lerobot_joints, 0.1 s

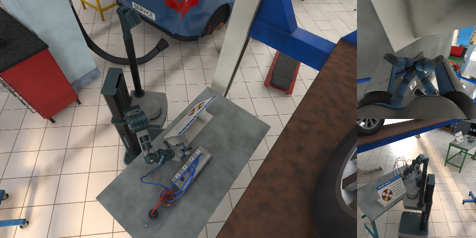R joints 120 -58 35 118 -54 25 -31, 334 -286 74, 58 46 -67, 81 -25 53, 14, tips 0 -24 156, 11 0 150, 0 10 150, -24 0 156. Torso joints 585. Base. Camera 264 -809 1363, 1 52 -86, 100 6 4
{"j1.pos": 120.4, "j2.pos": -58.3, "j3.pos": 35.3, "j4.pos": 117.9, "j5.pos": -53.6, "j6.pos": 25.1, "j7.pos": -31.1, "grip.pos": 9, "thumb_x.pos": 0.0, "thumb_y.pos": -23.9, "thumb_z.pos": 156.1, "index_x.pos": 11.1, "index_y.pos": 0.0, "index_z.pos": 150.5, "middle_x.pos": 0.0, "middle_y.pos": 9.6, "middle_z.pos": 150.0, "ring_x.pos": -23.7, "ring_y.pos": 0.0, "ring_z.pos": 155.8, "t1.pos": 585.1, "forward.pos": 0.0, "left.pos": 0.0, "turn_left.pos": 0.0}

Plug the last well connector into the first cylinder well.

{"j1.pos": 116.0, "j2.pos": -57.3, "j3.pos": 25.1, "j4.pos": 115.3, "j5.pos": -54.2, "j6.pos": 34.8, "j7.pos": -22.1, "grip.pos": 0, "thumb_x.pos": 0.0, "thumb_y.pos": -6.9, "thumb_z.pos": 147.1, "index_x.pos": -0.9, "index_y.pos": 0.0, "index_z.pos": 142.5, "middle_x.pos": 0.0, "middle_y.pos": -1.4, "middle_z.pos": 142.0, "ring_x.pos": 2.3, "ring_y.pos": 0.0, "ring_z.pos": 140.8, "t1.pos": 585.1, "forward.pos": 0.1, "left.pos": 0.0, "turn_left.pos": 0.0}
